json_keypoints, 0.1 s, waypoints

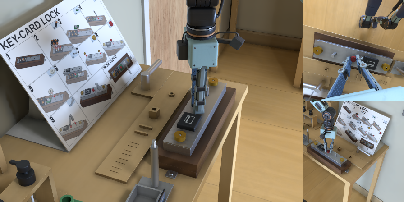R 369 -252 86, 0 0 -100, -31 95 0, 19. Base. Camera 282 592 668, 19 -80 -56, -98 -21 -3
{"arm": {"points": [368.5, -251.4, 206.3, 374.6, -270.2, 86.3, 362.4, -232.8, 86.3]}, "base": [0.0, 0.0, 0.000]}

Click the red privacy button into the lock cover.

{"arm": {"points": [368.9, -251.5, 208.3, 375.8, -273.7, 88.3, 361.2, -229.3, 88.3]}, "base": [0.0, 0.3, 0.000]}
